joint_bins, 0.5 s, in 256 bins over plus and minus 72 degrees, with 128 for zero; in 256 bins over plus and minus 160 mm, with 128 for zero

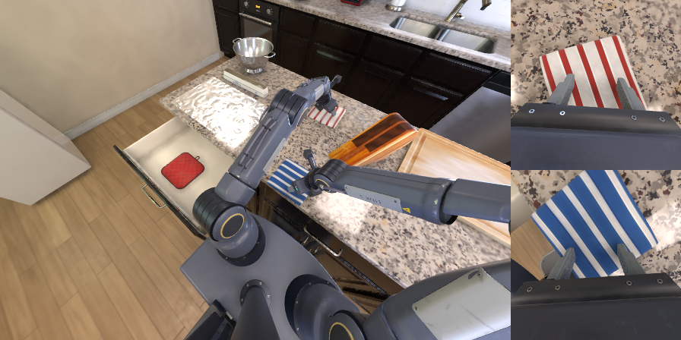R joints -28 41 19 116 132 -27 22, 347 99 942, 16 30 -94, 89 -46 0, 68. L joints -3 69 -25 38 29 39 140, 806 223 944, 60 -19 -78, -30 -95 0, 68. Torso joints 539. Camera 24 44 1537, 39 33 -86, 65 -76 0

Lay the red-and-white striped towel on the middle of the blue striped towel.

128 128 128 128 128 128 128 158 126 101 129 174 125 121 112 157 128
